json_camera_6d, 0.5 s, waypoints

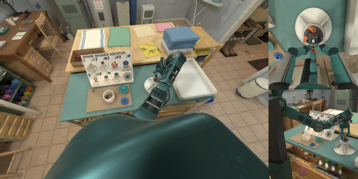R 202 -99 753, -1 51 86, 82 50 -29, 10, tips 0 -12 152, 12 7 152, -13 7 152. Camera 767, 0 -50 -86
{"arm": {"position": [0.202, -0.099, 0.753], "rotation": [0.579, -0.700, 0.417, 0.815, 0.502, -0.290], "gripper": 0.010, "thumb": [0.000, -0.012, 0.152], "index": [0.012, 0.007, 0.152], "middle": [-0.013, 0.007, 0.152]}}

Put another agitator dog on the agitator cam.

{"arm": {"position": [0.203, -0.096, 0.761], "rotation": [0.579, -0.704, 0.411, 0.815, 0.501, -0.290], "gripper": 0.000, "thumb": [0.000, -0.007, 0.149], "index": [0.005, 0.003, 0.148], "middle": [-0.007, 0.004, 0.148]}}
